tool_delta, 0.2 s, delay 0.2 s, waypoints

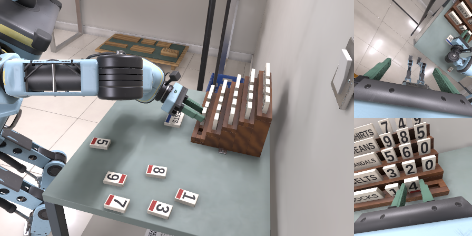R 122 543 802, 90 38 -23, -24 -1 -97, 33. L -115 210 1113, 0 100 0, 21 0 -98, 110. Base. Camera 594, 5 58 82, 100 -8 0

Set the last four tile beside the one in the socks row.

R492500503500500500510 B500500500
